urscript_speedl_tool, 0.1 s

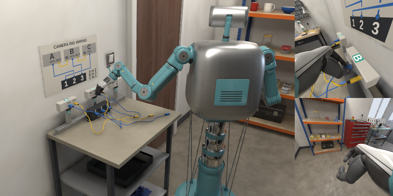R 792 647 1966, -18 82 54, 95 0 32, 10, tips 18 30 107, 17 65 108, 7 44 74. L -306 696 1686, -40 89 24, 51 0 86, 3, tips 16 -34 124, 16 -59 125, 7 -45 62. Base. Camera 860, 1 39 92, 100 -2 0

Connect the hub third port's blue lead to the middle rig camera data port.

speedl(in_tool([0.000, 0.000, 0.000, 0.00, 0.00, 0.00]), a=5) # right
rq_move(230) # right
set_thumb([0.000, 0.000, 0.000]) # right
set_index([0.000, 0.000, 0.000]) # right
set_middle([0.000, 0.000, 0.000]) # right
speedl(in_tool([0.000, 0.000, 0.000, 0.00, 0.00, 0.00]), a=5) # left
rq_move(255) # left
set_thumb([0.000, 0.000, 0.000]) # left
set_index([0.000, 0.000, 0.000]) # left
set_middle([0.000, 0.000, 0.000]) # left
set_base([0.000, 0.000, 0.00])
